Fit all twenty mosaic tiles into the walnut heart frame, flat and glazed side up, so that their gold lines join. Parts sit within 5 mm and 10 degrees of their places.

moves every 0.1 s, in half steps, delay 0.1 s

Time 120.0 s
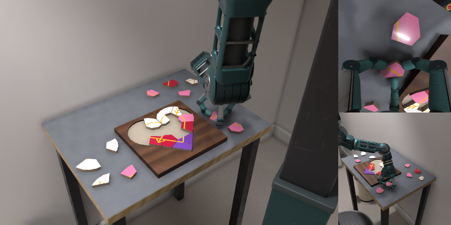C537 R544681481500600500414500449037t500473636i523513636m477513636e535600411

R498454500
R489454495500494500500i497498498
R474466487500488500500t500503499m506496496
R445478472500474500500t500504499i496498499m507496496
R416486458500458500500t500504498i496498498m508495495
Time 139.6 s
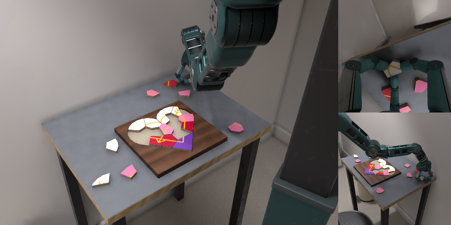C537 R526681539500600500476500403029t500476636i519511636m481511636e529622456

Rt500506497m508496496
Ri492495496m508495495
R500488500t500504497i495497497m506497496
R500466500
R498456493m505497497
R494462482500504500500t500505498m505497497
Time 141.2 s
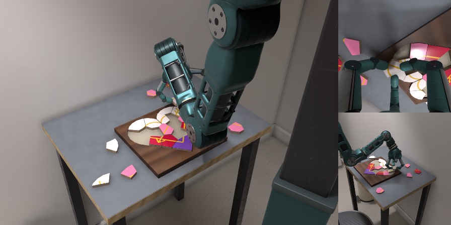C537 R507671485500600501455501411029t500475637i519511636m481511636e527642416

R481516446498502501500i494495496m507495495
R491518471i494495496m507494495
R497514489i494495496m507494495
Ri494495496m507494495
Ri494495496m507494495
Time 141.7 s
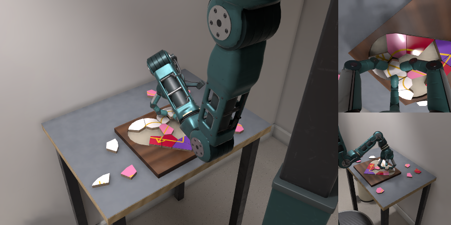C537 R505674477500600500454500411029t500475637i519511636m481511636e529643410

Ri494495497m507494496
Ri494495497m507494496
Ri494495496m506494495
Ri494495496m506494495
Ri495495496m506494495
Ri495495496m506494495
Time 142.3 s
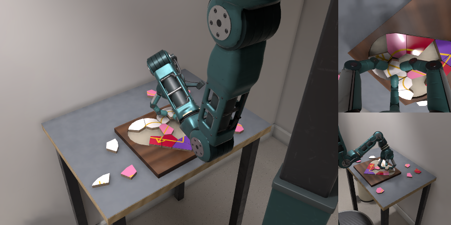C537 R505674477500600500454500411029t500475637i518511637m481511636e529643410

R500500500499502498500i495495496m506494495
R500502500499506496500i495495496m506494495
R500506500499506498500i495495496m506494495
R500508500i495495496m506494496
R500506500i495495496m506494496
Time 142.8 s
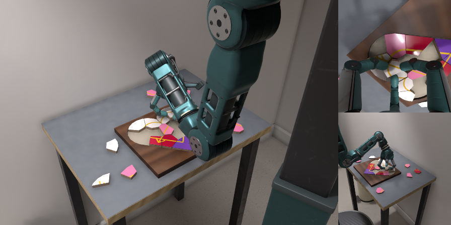C537 R505675477502600499451500413029t500475637i518511636m481511636e529643411

R498508500i495495496m506493496
Rt500504498i497497498m503497498
R500502500t500499500i499500500m501500500
Ri501501500m499501500
Rt500498500i502501500m498501500
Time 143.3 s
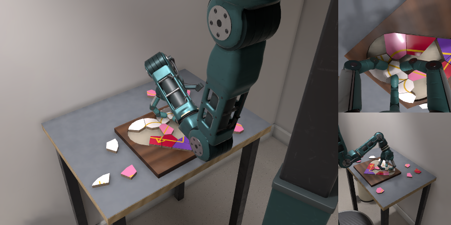C537 R505677477502600499451500413029t500475637i518511637m481511637e529643411

R500500500t500497500i504502500m496502500
Rt500499500i504502500
hold
Rt500501500
hold
hold
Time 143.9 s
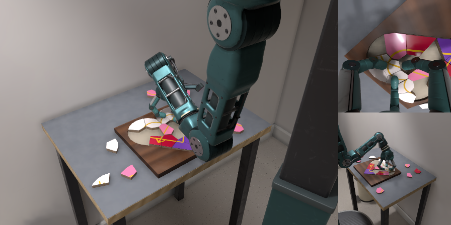C537 R505677477502600499451500413036t500473637i523513637m477513637e529643411

R500494500502500500500
R501486504503500503500t500498500i502501500m498501500
R501478519501506502500t500493502i506504502m493504502
R499474543500512502500
R500484582500522500500
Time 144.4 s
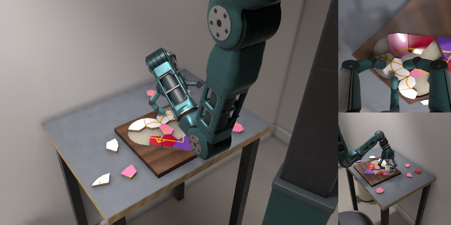C537 R505672482500600500447500415047t500468638i527516638m472516638e527642415

R500494614500530500500m498501500
R501496628500532500500
R500498630500530500500
R502498622502528499500
R501500610502526499500
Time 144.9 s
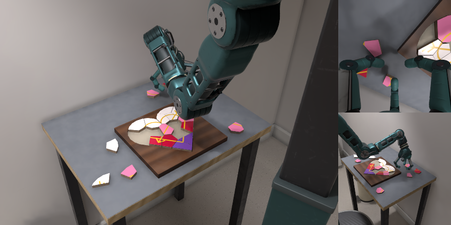C537 R505671515500600499426500433051t500466639i529517638m471517638e517629444

R500504597502522500500
R500506582502518500500
R499512560502512500500
R499516537502508500500
R499516518
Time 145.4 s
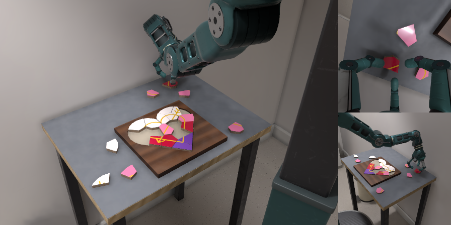C537 R505674534500600499417499445051t500466639i529517638m471517638e513611463

R500512508
hold
hold
hold
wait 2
R500512498
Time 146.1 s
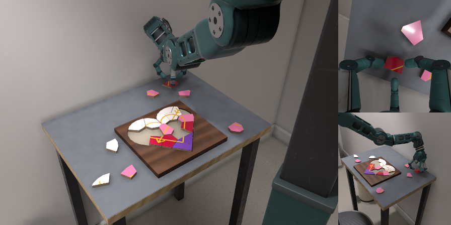C537 R505675536500600500416500445051t500466639i529517638m471517638e513609464

R502524499500502500500
R502526500
R500522500
hold
R500504500
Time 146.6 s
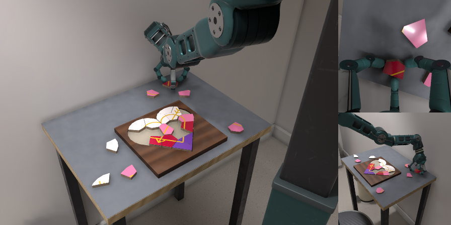C537 R505681535500600500416500446051t500466639i529517638m471517638e512608465

hold
Rt500503498i498499498m503498498
Rt500506498i496498498m505497498
Rt500505498
Rt500502499i497498499m504498499
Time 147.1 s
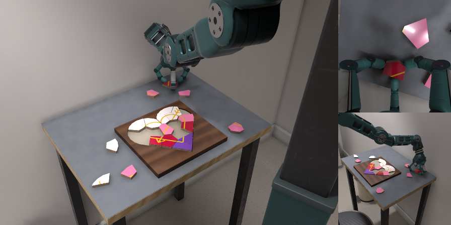C537 R505681536500600500416500446044t500470637i527515637m473515637e512608466

Rt500498501m502499499
Rt500500499i494497497m505497497
Rt500503498i491495495m508495495
Rt500504498
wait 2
R500476500
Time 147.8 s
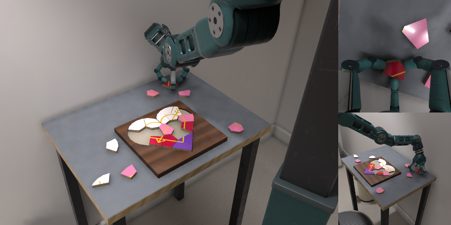C537 R505681535500600500416500446043t500470636i526515637m474515636e512608466

R500456500
R500456494500502500500
R501462482500506500500
R503468455500512500500
R504476427500522500500
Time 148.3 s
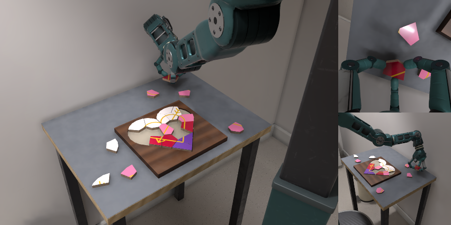C537 R506671533500600500414500449043t500470636i526515637m474515636e514615460

R507488399500530500500
R508500387498532500500i491495495
R507514409498526500500
R504522443498518500500
R502518474
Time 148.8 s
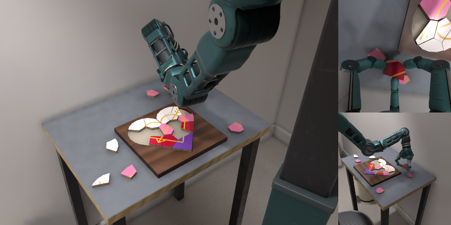C537 R507671508500600501404500471043t500470637i526515637m474515636e517629443

hold
R500502498
hold
hold
hold
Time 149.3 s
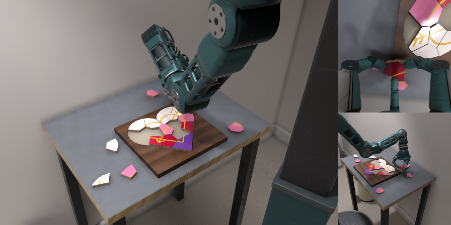C537 R507672506500600500404500473043t500470637i526515637m474515636e517630442

R500500502
Rt500503500m509496496e500490500
Rm509496496e500484498
R500502498e501480496
Rt500503499m509496496e501478496
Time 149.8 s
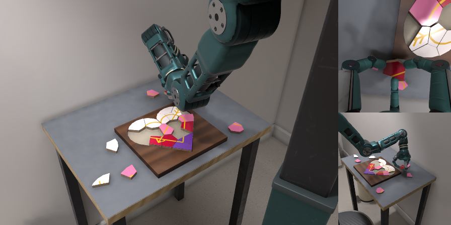C537 R507672506500600500404500473043t500470637i526515637m474515636e517627442

Rm509496495e501472496
Rm509496495e501468496
Rm509496495e500466498
Rm509496495e500464498
Rm509496495e500460498
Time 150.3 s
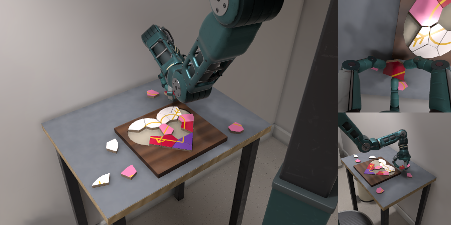C537 R507673506500600500404500473043t500470637i526515637m474515636e518618441

R500500500i490496495m509496495e500458500
Ri490496495m509496495e498458501
Ri490496495m509496495e497458503
Rt500503498i490496495m509496495e497456503
Ri490496495m509496495e497454505
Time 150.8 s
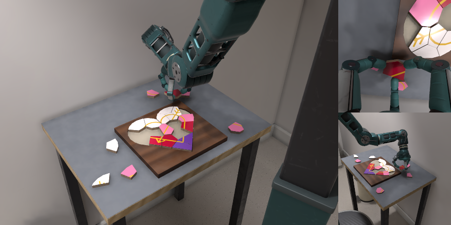C537 R507673506500600500404500473043t500470637i526515637m474515636e517606442

Ri490496495m509496495e496452507
Ri490496495m509496496e495450511
Ri490496495m509496496e495452511
Ri490496495m509496496e493458511
Ri490496495m509496496e493462513
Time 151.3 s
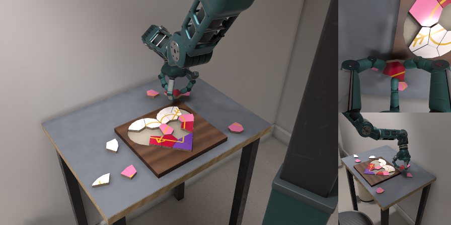C537 R507673506500600500404500473043t500470637i526515637m474515636e516593444

R500498500i490496495m509496496e493464513
Ri490496495m509496495e493468513
Ri490496495m509497495e495474511
R500498500i490496495m509497495
Ri490496495m509497496e497488505
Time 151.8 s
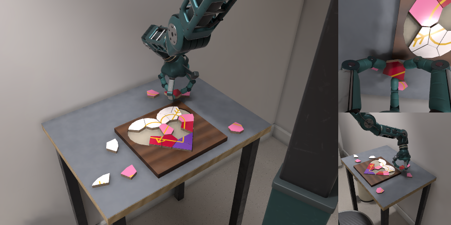C537 R507673506500600500404500473043t500470637i526515637m474515636e515585447

Ri490496495m509497496
Ri490496495m509497496
Ri490496495m509497495
Ri490496495m509497495
Ri490496495m509497496
R500498498500502500500i490496495m509497496
R501492496502510500500i490496495m509497496
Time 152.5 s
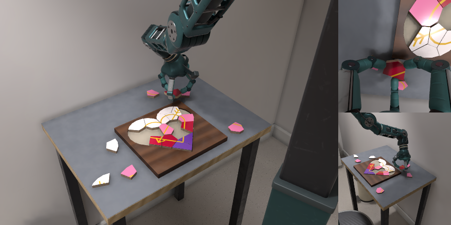C537 R507672506500600500404500473043t500470637i526515637m474515636e515584448

R500484494504522501500i490496495m509497496
R500480485504546501500i490496495m509497495
R499482479505568503500i490496495m509497495
R499486479507580506500i490496495m509497496
R499492479506584508500i490496495m509497496
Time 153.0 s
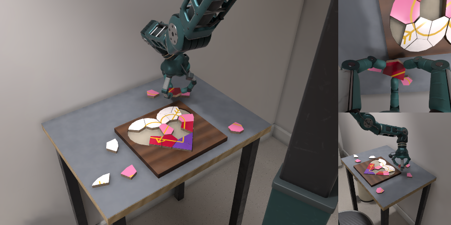C537 R507668503499600505401498515043t500470637i526515637m474515636e516585447

R498496483504586507500i490496495m509497496
R497498487500586506500i490496495m509497496
R495498488500586508500i490496495m510497496
R494498490499586510500i490496495m510497495
R495498488498586510500i490496495m510497495
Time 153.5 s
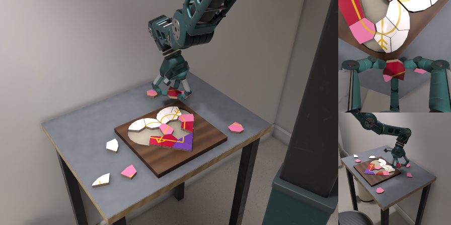C537 R506668498498600510444491582043t500470637i526515637m474515637e519584450

R493498488498586508500i490496495m510497495
R492500483496586507500i490496495m510497495
R493502480494584507500i490496495m510497495
R496504468492584506500i490496495m510497495
R497504456491586504500i490496495m510497495
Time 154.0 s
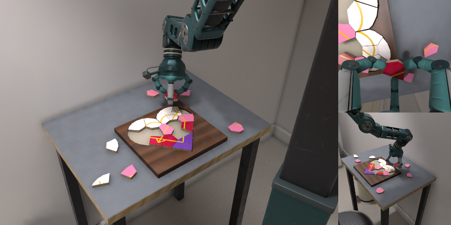C537 R504668494499600508522493597043t500470637i526515637m474515636e525589444

R502504435491582502500i490496495m510497495
R508504413493576502500i490496495m510497495
R516506395496564501500i490496495m510497495
R525508387496550499500i490496495m510497495
R525514401498534500500i490496495m510497495
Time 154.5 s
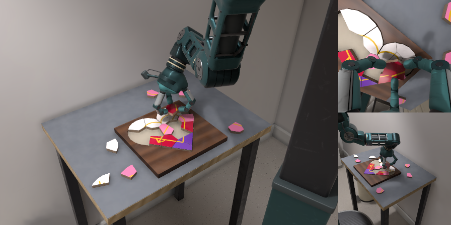C537 R506669471500600501580499560043t500470637i526515637m474515636e533601414

R521520425498520500500t500502499i490496495m510497495
R515520456498508500500i490496495m510497495
R507516481500502500500i490496495m510497495
R503510495i490496495m510497495
Ri490496495m510497495
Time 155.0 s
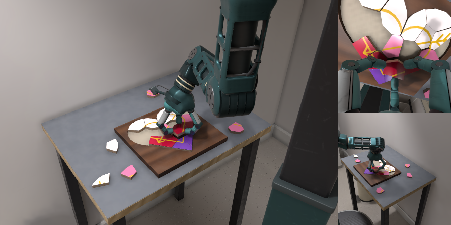C537 R510674456500600500587500549043t500470637i526515637m474515636e536602401

Ri490496495m510497495
Ri490496495m510497495
Ri490496495m510497495
Ri490496495m510497495
Ri490496495m510497495
Ri490496495m510497495
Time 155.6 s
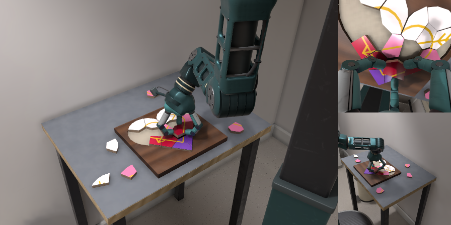C537 R511674456500600500587500549043t500470637i526515637m474515636e536602401

Ri490496495m510497495
R501502502499500504500i489497495m510497495
R503504505500500506500i489497495m510497495
R501506504501500504500i489497495m510497495
R500508502i490497495m510497495
R500508502i490497495m510497495
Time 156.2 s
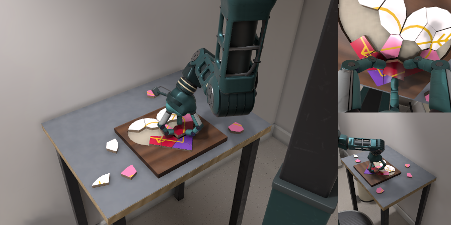C537 R511675457497600500587502549043t500470637i526515637m474515636e536602402

R500506500i491497496m508498496
Rt500501500i497499499m503499499
Rt500499500i501500500m499500500
Ri501501500m499501500
Rt500498500i502501500m498501500
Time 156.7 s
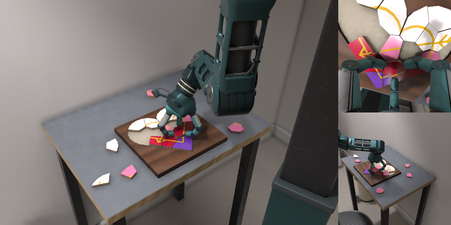C537 R511676457497600500587502549044t500470637i526515637m474515637e536602402

Rt500497501
Rt500498500
hold
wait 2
R500496500499500498500
R502490500500502494500
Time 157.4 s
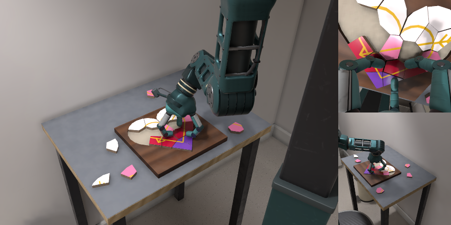C537 R511676457498600500587502549048t500467637i528516637m472516637e536602402

R516480504501514494500
R535476507500530498500
R565482512500552500500
R590492519500572500500
R602498522500584500500
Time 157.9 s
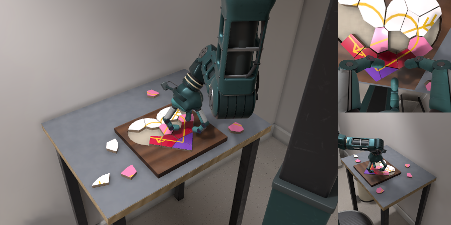C537 R521671459500600500598500521048t500467637i528516637m472516637e536602398

R606500521500588500500
R608500523500586498500
R608502523500584498500
R594510520500570498500
R570518516500552498500
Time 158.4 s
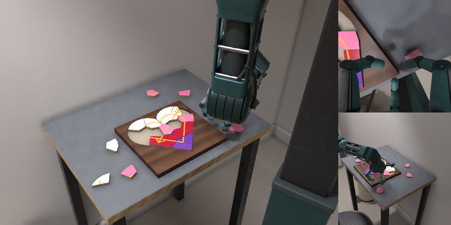C537 R550672465499600500583501444048t500467637i528516637m472516637e535602399

R541520510501532496500
R519516505501514496500
R506510501
R500504500
hold
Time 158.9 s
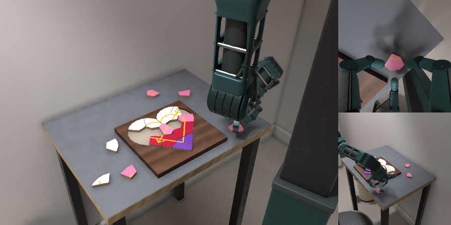C537 R558676467500600500570500429048t500467637i528516637m472516637e536602400

hold
hold
R501510502500498502500
R501522502
R501524502
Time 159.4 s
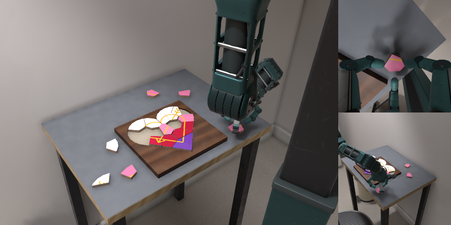C537 R558678467500600500571500429048t500467637i528516637m472516637e537602401

R501522502
R500512500
hold
hold
R500500500t500503500i497499500m502499500
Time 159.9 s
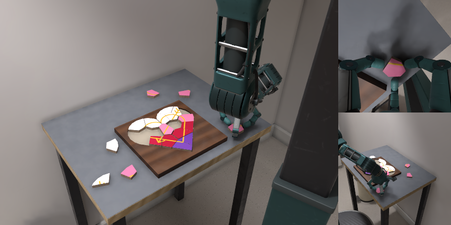C537 R558681467500600500571500429048t500467637i528516637m472516637e537602402

Rt500508500i493496500m507496500
Rt500501499i499499499m501500499
Rt500504498i495497498m505497498
Rt500505500i496498500m503498500
Rt500505500
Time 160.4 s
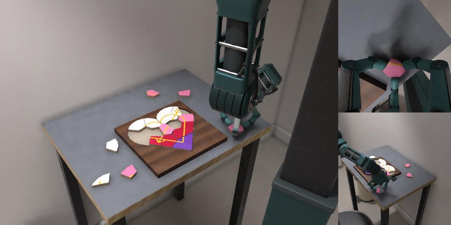C537 R558681467500600500571500429037t500473636i523513636m477513636e537602402

Rt500499500i499500500m500500501
Rt500501498i497498498m503498498
Rt500502498i496498497m504498497
Rt500504498i495497497m505497497
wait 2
R500478500
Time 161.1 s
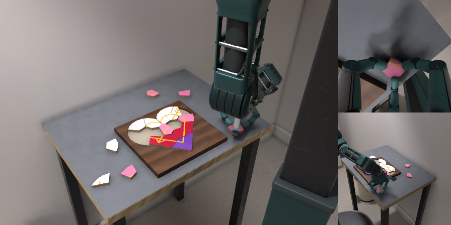C537 R558681467500600500571500429036t500473636i523513636m477513636e537602402

R496456499500498498500
R485452500500488498500
R471460501498474500500t500504498i494497497m506497497
R444476500498450500500
R421488503500430500500t500506497i493496496m507496496
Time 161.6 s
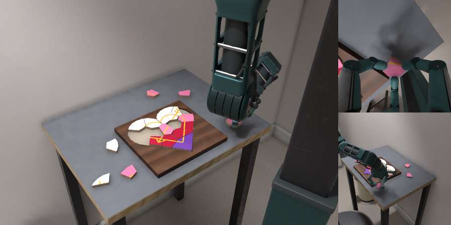C537 R554671467501600500580499441036t500473636i522513636m478513636e536602400

R411496502500418502500
R409500502500414502500
R407500501500414502500
R405500501500414502500
R405500501498416501500
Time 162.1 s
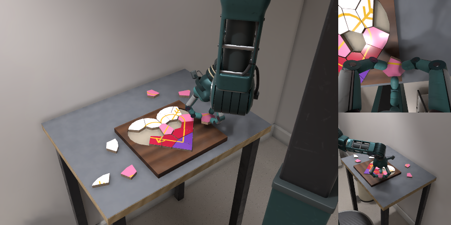C537 R529670468501600501599499515036t500473636i522513636m478513636e537602406

R407502501498418501500
R423508503500430502500i492495496m508495496
R442514502500448502500
R465516499500470502500
R484512500500486502500
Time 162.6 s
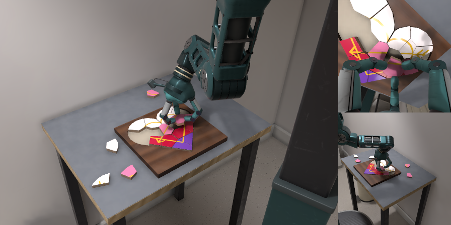C537 R508672468501600500571499571036t500473636i522513636m478513636e532600417

R496508499
R500502500
hold
hold
hold
R501502504501500502500
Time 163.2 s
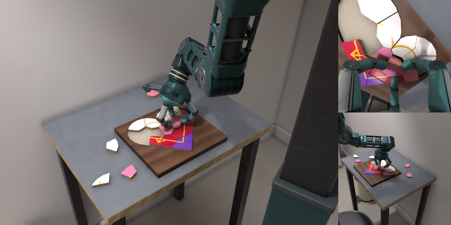C537 R507674468500600500568500573035t500473636i522513636m478513636e532600418

R502504507502502507500
R500504506
R500506502
R500510500
R500512500t500505498i494496497m506496497
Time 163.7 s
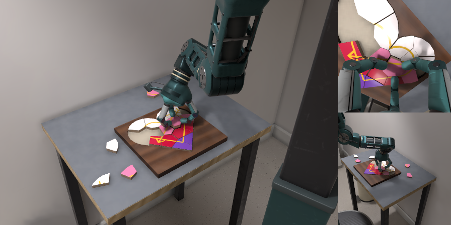C537 R507675469497600501569501572035t500473636i522513636m478513636e533600419

Rt500502499i498499499m502499499
Rt500499500i501500500m499500500
R500500498t500498500i501501500m499501500
Rt500497500i502501500m498501500
Rt500497500i503502500m497502500
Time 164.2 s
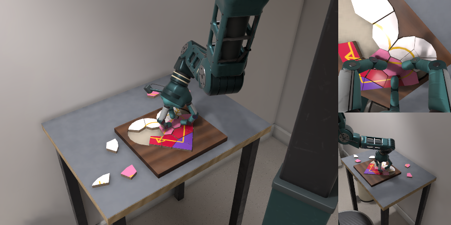C537 R507676469497600501569501572037t500472636i523513636m477513636e533600419

hold
Ri502501500
hold
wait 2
R500494500499500496500
R496488499498500493500t500498500i502501500m498501500
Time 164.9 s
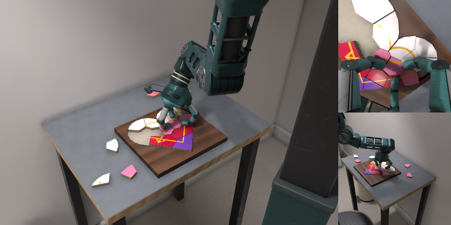C537 R507676469498600501569501572043t500470636i526515637m474515636e532600419

R481482493
R463478484500502500500
R432484468500506500500
R402492457500508500500
R389496449500510500500
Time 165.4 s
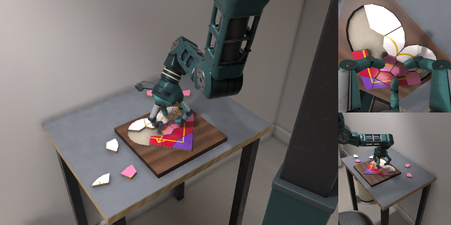C537 R496672464501600500571499570047t500468636i528516637m472516636e530600415

R385500448500512502500
R383502448500514502500
R387502449500516502500
R407510458500516502500
R431518470500512502500
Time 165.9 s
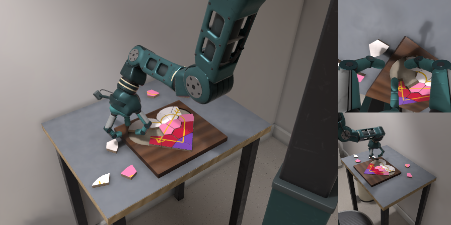C537 R465672450501600500579499561047t500468636i528516637m472516636e522600414

R461518482500508502500
R483514494
R496510499
hold
hold
